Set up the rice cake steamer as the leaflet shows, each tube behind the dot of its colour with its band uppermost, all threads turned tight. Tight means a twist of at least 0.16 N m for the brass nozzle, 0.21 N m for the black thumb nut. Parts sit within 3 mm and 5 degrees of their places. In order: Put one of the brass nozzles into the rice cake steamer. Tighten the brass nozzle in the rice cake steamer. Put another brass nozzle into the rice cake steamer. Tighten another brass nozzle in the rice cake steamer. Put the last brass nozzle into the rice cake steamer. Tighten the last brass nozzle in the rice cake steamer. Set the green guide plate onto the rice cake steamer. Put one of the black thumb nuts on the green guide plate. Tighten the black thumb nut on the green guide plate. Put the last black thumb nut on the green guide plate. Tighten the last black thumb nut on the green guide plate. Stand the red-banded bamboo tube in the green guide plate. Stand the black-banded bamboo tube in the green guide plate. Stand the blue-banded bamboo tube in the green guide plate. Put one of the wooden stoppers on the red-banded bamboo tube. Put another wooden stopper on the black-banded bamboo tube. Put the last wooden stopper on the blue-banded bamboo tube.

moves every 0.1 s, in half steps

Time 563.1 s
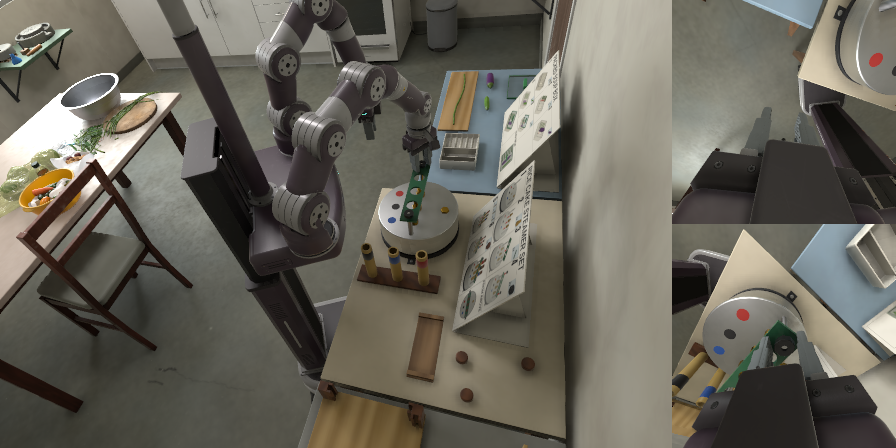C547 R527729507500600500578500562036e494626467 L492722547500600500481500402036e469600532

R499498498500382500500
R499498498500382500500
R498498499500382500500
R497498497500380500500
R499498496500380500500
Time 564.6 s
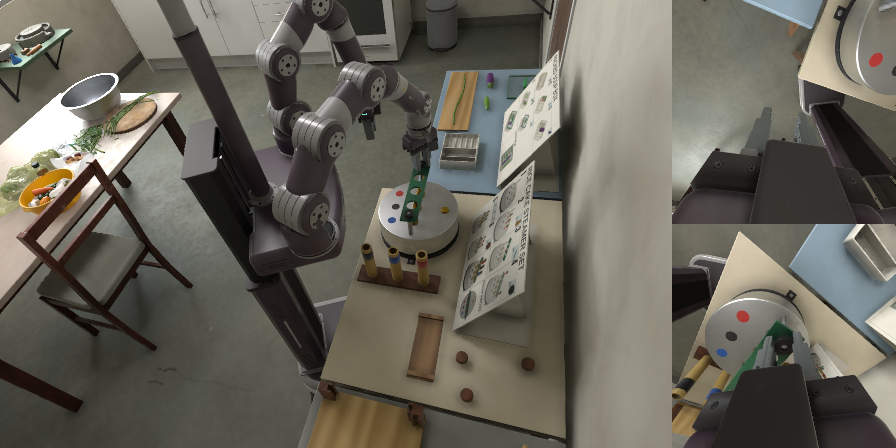C547 R527729507500600499592500538026e494626467 L492722547500600500481500402036e469600532

R498500501502618499500
R498500501502618499500
R498500501501620498500
R498500501501620498500
R500500500501620498500
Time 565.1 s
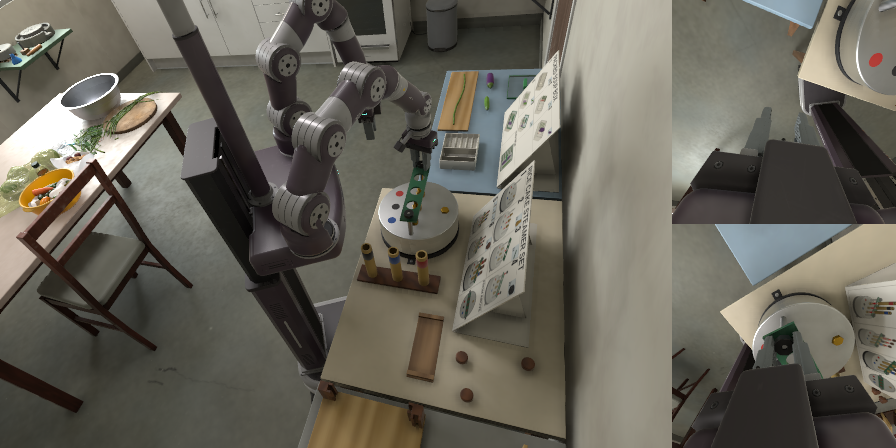C547 R527729507500600500574500433026e494626467 L492722547500600500481500402036e469600532

R500500500501618498500
R500500500501618498500
R500500500501618498500
R500500500502620499500
R500500500502620499500
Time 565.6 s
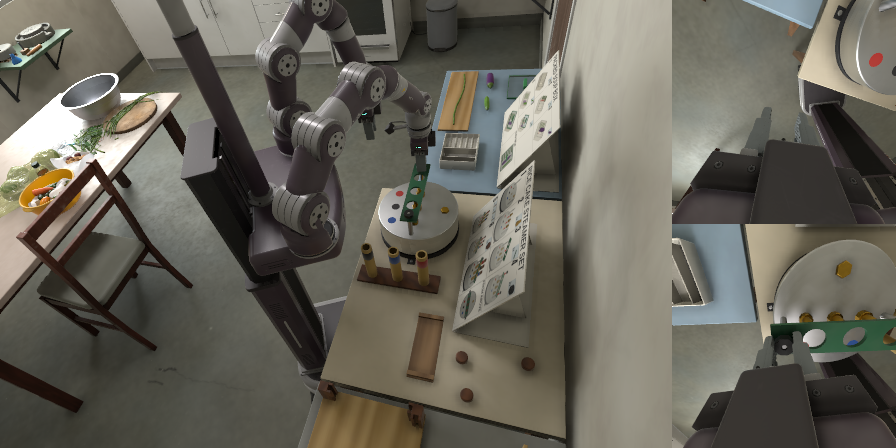C547 R527729507500600500472500404026e494626467 L492722547500600500481500402036e469601532

R500500500501620498500
R499500498501618498500
R499500498501618498500
R499500498501620498500
R499500498501620498500
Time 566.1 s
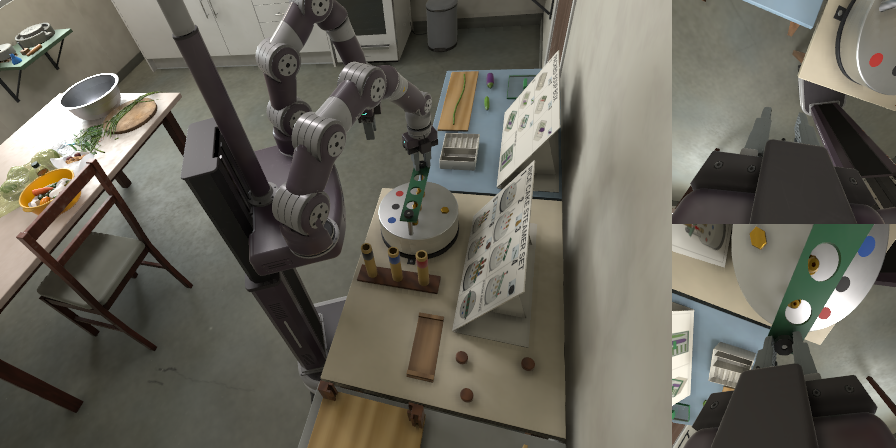C547 R527729507500600500401500484026e494626467 L492722547500600500481500402036e469600532

R499500498501618498500
R499500498501602498510
R498500499499520498500
R498498499499430498500
R499498498500388500500
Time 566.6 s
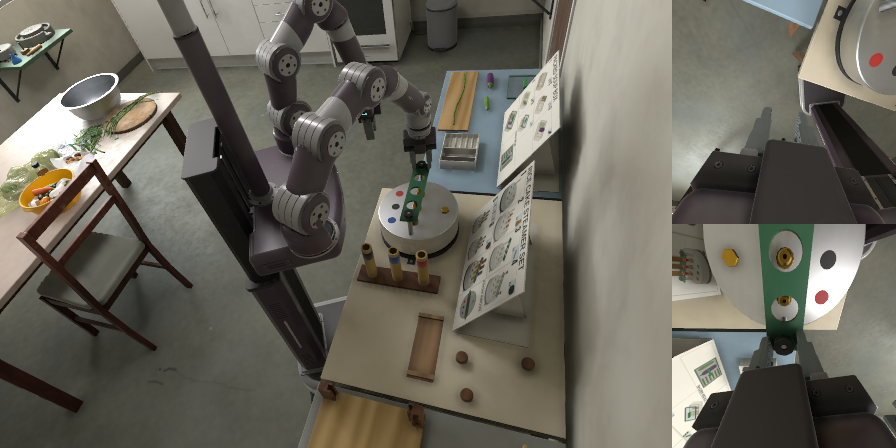C547 R527729507500600500400500501036e494626467 L492722547500600500481500402036e469600532

R499498498500380500500
R499498498500380500500
R497498497500382500500
R497498497500382500500
R499498498501380502500
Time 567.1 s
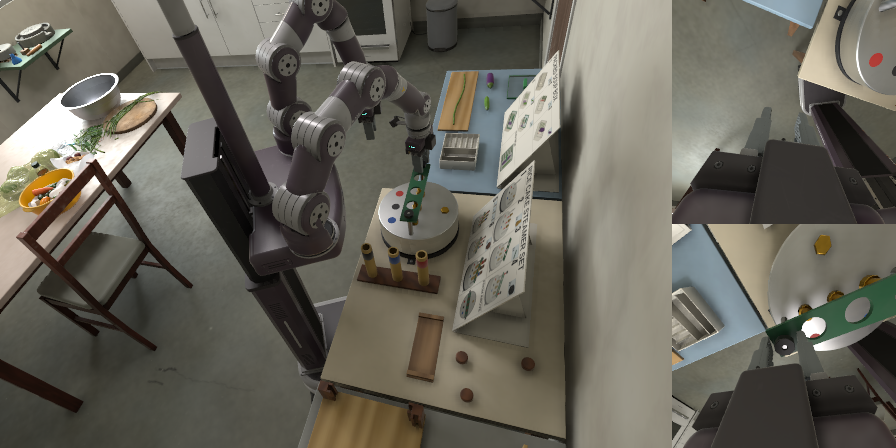C547 R527729507501600500456500410036e493626467 L492722547500600500481500402036e469600532

R499498498499380502500
R499498496498382501500
R498498499500382500500
R498498499500382500500
R497498497500382500500
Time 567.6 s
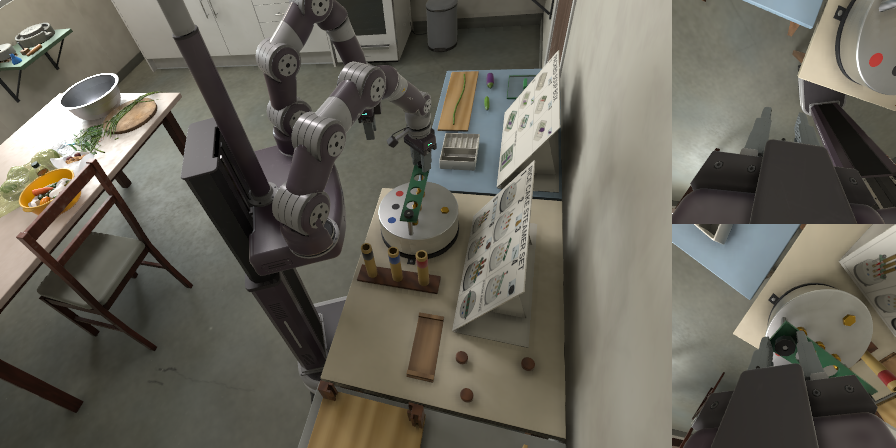C547 R527729507501600500562500421036e493626467 L492722547500600500481500402036e469600532

R499498496500380500500
R499498498498380501500
R498498499498382501500
R498498499500382500500
R499498498500380500500
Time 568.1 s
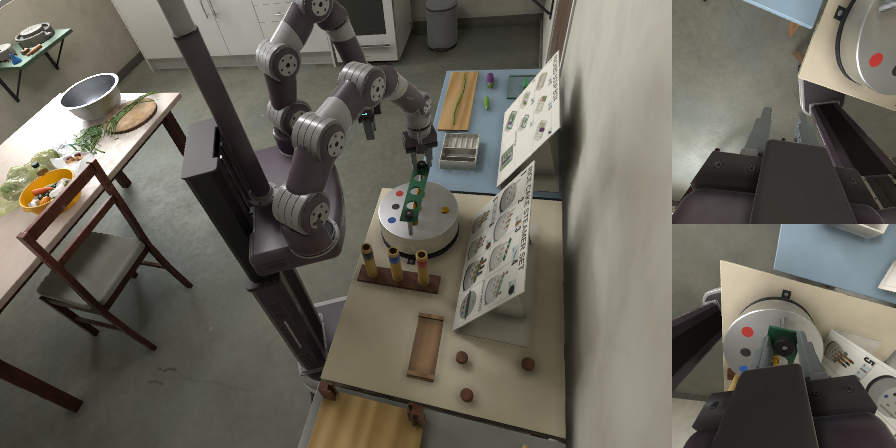C547 R527729507500600500598500522036e493626467 L492722547500600500481500402036e469600532

R499498496500380500500
R499498496500382500500
R498498499500382500500
R498498499498382501500
R498498499498382501500
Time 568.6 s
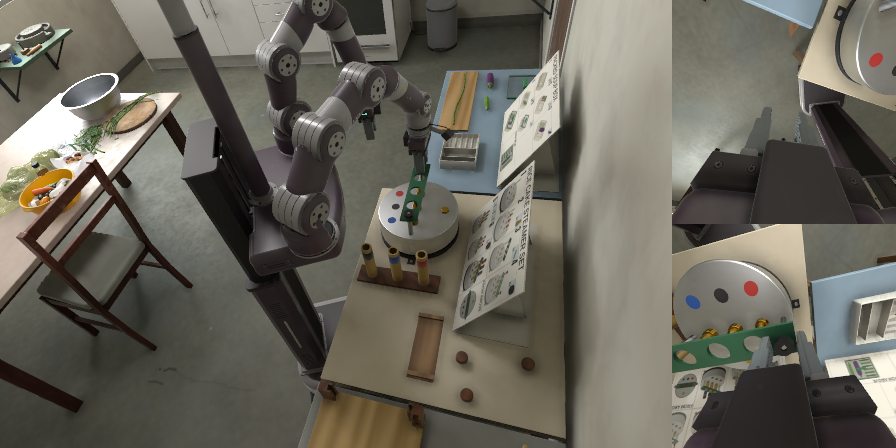C547 R527729507500600499523501597036e494626467 L492722547500600500481500402036e469600532

R499498498500380500500
R499498498502380499500
R499498496500390500500
R499498496500432500500
R498500499500476500500
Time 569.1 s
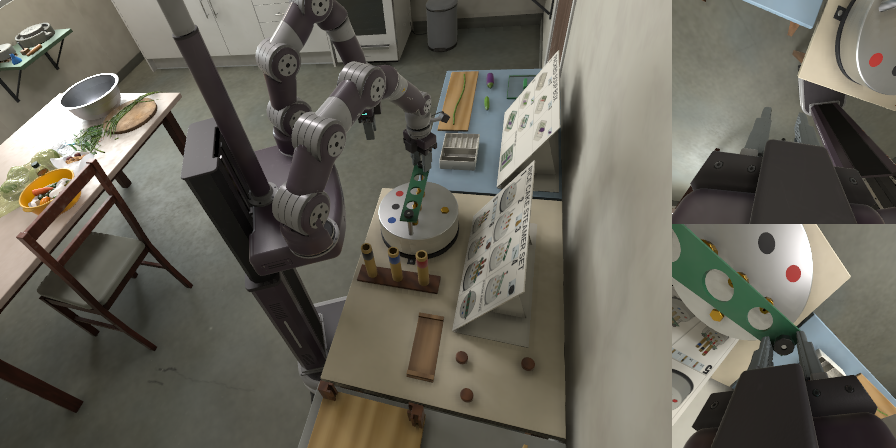C547 R527729507501600500440500580036e494626467 L492722547500600500481500402036e469600532

hold
hold
R499498496500550500464
R499498496502600499500
R498498499502618499500
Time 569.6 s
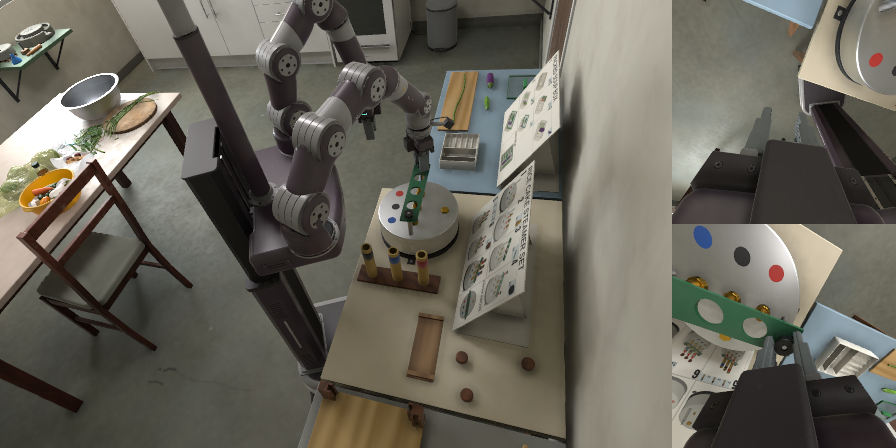C547 R527729507500600500483500599026e494626467 L492722547500600500481500402036e469600532

R498498499502618499500
R498498499502620499500
R498498499502620499500
R498498499502618499500
R498498501502618499500
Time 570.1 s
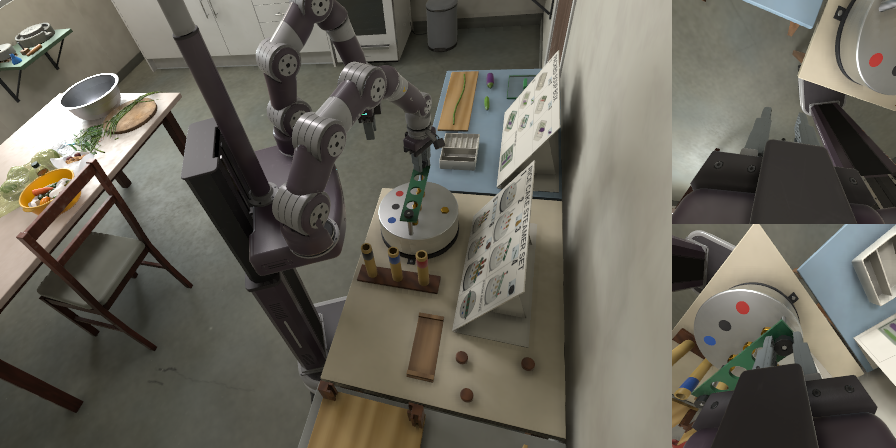C547 R527729507500600500581500558026e494626467 L492722547500600500481500402036e469600532

R498498501501620498500
R498498501501620498500
R498498501502618499500
R498498501502618499500
R498498501501620498500
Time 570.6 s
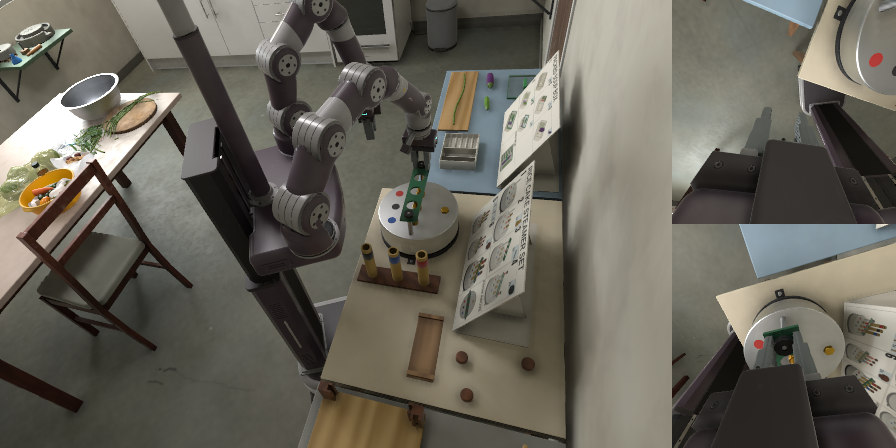C547 R527729507500600500588500452026e494626467 L492722547500600500481500402036e469600532

R500498500501620498500
R500498500501618498500
R500498500501618498500
R500498500501620498500
R500498500502620499500
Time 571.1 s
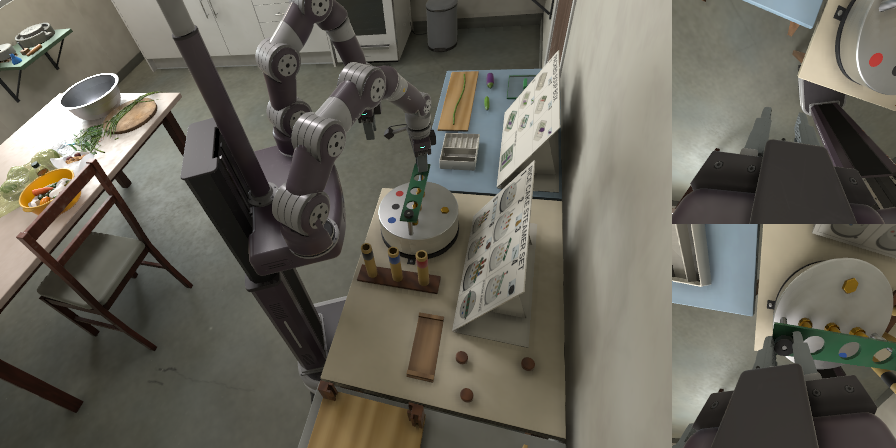C547 R527729507500600500494500400026e494626467 L492722547500600500481500402036e469600532

R500498500502618499500
R499498498502618499500
R499498498501620498500
R499498498501620498500
R499498498501618498500
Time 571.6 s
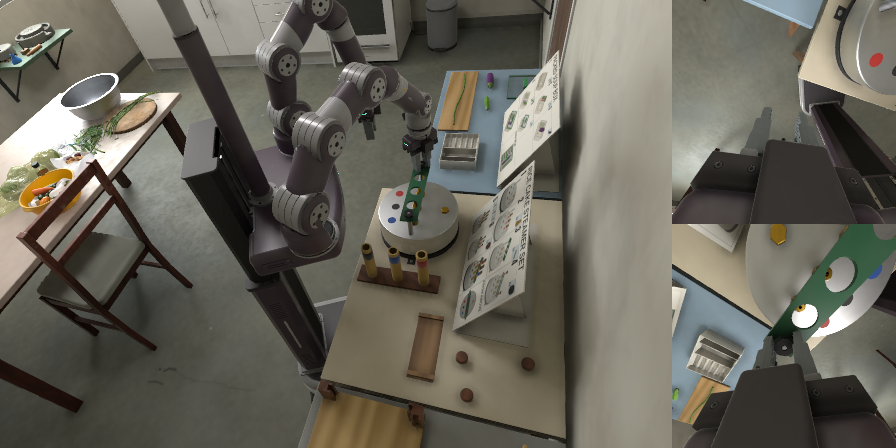C547 R527729507500600500408500462026e494627467 L492722548500600500481500402036e469600532

R499498498501618498500
R499498498501620498500
R499498498501604498510
R498498499499522498500
R498498499499434498500
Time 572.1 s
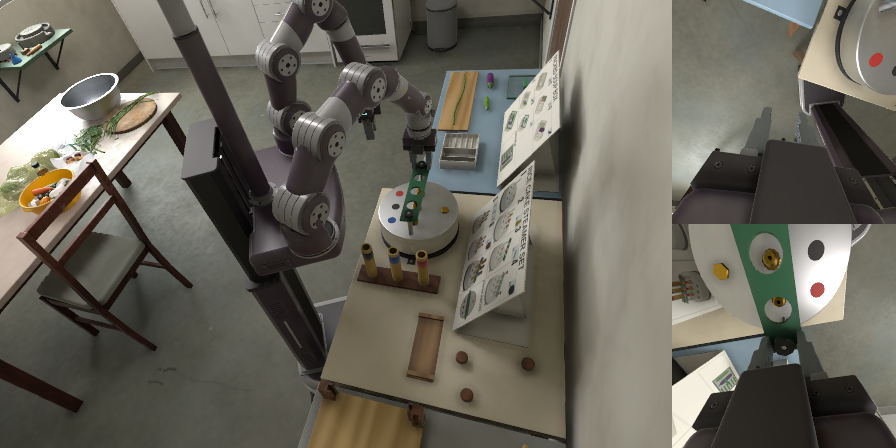C547 R527729507500600500403500523036e494627467 L492722547500600500481500402036e469600532

R498498499500392500500
R499498498500386500500
R499498496500386500500
R499498496500386500500
R499498498500386500500
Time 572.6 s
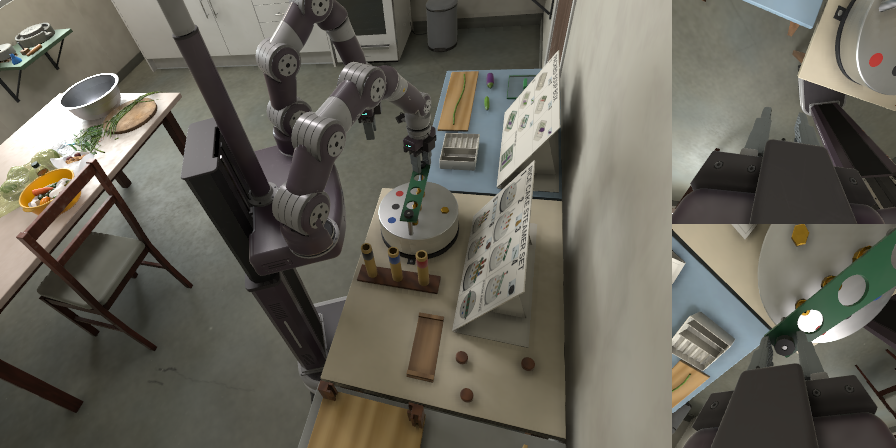C547 R527729507501600500433500426036e494626467 L492722547500600500481500402036e469600532

R498498499500388500500
R498498499498386501500
R497498497498386501500
R499498496501386502500
R499498496501386502500
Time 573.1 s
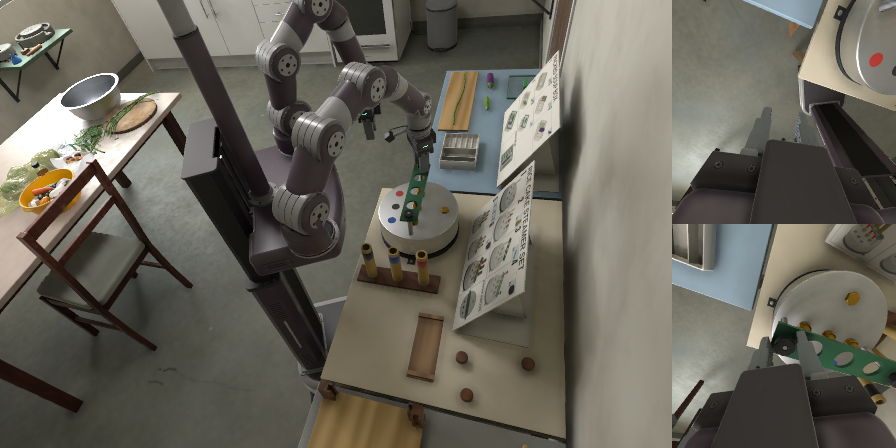C547 R527729507500600500533500406036e494626467 L492722547500600500481500402036e469600532

R499498498500386500500
R498498499498386501500
R498498499498388501500
R498498499500388500500
R499500498500386500500
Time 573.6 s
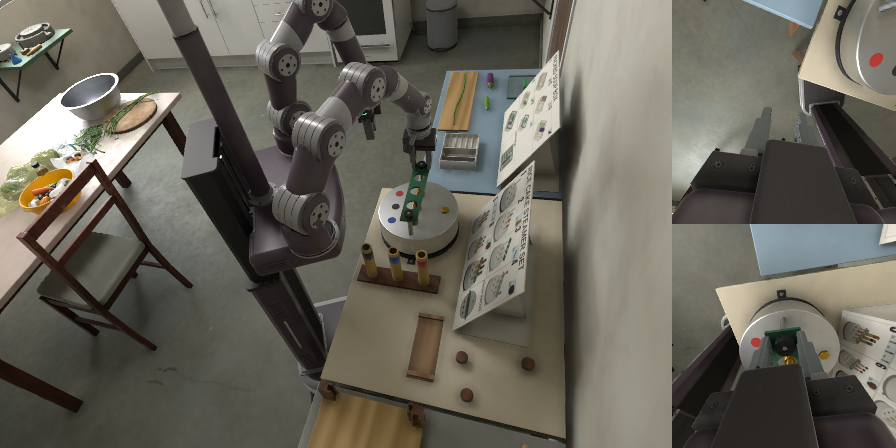C547 R527729507500600500599500484036e494626467 L492722548500600500481500402036e469600532

R499498496500386500500
R499498496500386500500
R498498499500402500463
R498498499500484500500
R499498498500572500500
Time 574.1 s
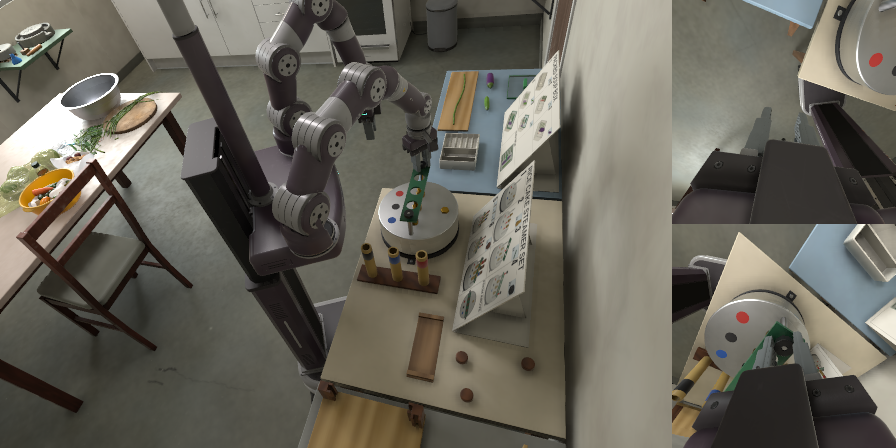C547 R527729507500600500592500540026e494626467 L492722547500600500481500402036e469600532

R499498498501612498500
R499498498501620498500
R499498498500620500500
R498498499502620499500
R498498499502618499500
